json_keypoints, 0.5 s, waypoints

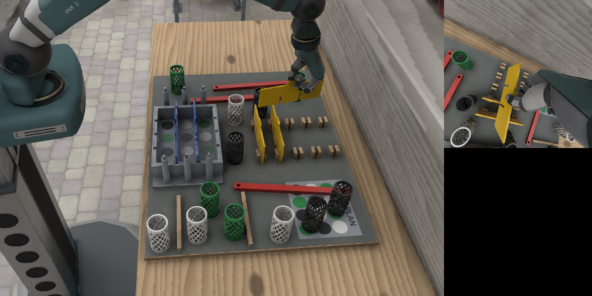R 666 -94 204, -41 29 -86, 75 -43 -50, 0, tips 32 48 120, 19 54 109, 6 44 75. Base. Camera 265 -867 843, 19 67 -71, 97 -26 2
{"arm": {"points": [715.1, -129.0, 308.0, 658.2, -89.8, 209.3, 673.3, -98.3, 199.3], "thumb": [32.2, 48.3, 120.3], "index": [18.6, 54.3, 109.4], "middle": [6.2, 43.7, 74.6]}, "base": [0.0, 0.0, 0.000]}

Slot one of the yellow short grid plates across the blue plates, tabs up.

{"arm": {"points": [573.0, -118.0, 302.2, 543.7, -47.3, 209.2, 551.4, -61.9, 197.9], "thumb": [29.6, 53.7, 118.3], "index": [19.1, 51.2, 108.2], "middle": [6.1, 43.6, 74.8]}, "base": [-0.2, 0.0, 0.000]}
